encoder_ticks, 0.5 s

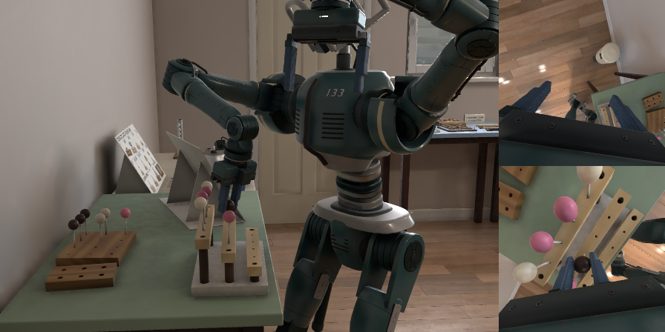R joints 108 19 -113 119 -85 82 -4, 349 -82 183, 7 -24 -97, -99 -17 -3, 29. L joints 152 50 -124 84 -65 103 -129, 451 352 508, 20 8 -98, 42 -91 1, 110. Torso joints 437. Base. Camera 1102 1010 567, -59 -78 -21, -80 60 -2
3273,2265,768,3397,1076,2979,2003,29,3774,2614,641,3004,1308,3218,584,110,437,0,0,2048

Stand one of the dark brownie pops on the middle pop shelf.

3257,2268,755,3405,1049,2962,2015,27,3774,2614,641,3004,1308,3218,584,110,437,0,0,2048
